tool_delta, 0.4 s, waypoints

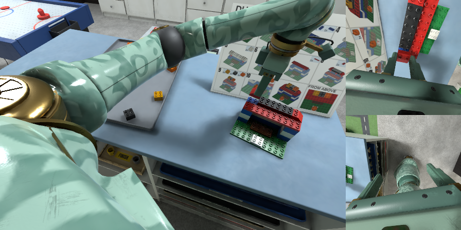R 359 147 -194, 0 100 0, 2 0 -100, 110. L 262 321 360, 0 100 0, -55 0 -83, 30. Base. Head 50 51. Camera 443, 0 78 63, 100 0 0

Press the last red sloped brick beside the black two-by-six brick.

R500500500 L499499507500501499470 B500500500
